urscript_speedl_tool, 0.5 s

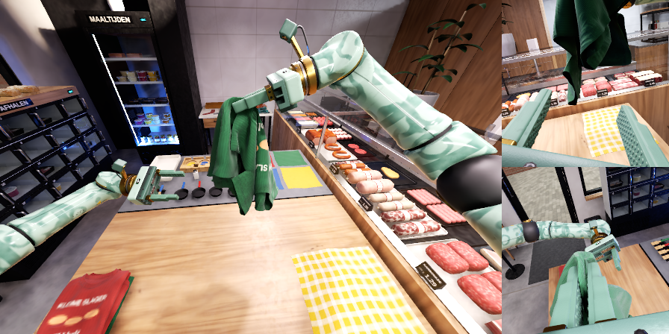R -25 92 366, -93 37 -2, -2 0 100, 7. L -224 333 388, 100 -2 -3, -2 38 -93, 68. Base. Head 9 34. Camera 1609, 0 57 82, 100 0 0

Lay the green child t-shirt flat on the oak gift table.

speedl(in_tool([0.000, 0.000, 0.000, 0.00, 0.00, 0.00]), a=5) # right
rq_move(238) # right
speedl(in_tool([0.001, -0.003, 0.066, -0.30, 0.21, -0.51]), a=5) # left
rq_move(98) # left
set_base([0.000, 0.000, 0.000])
set_head([0.00, 0.00])
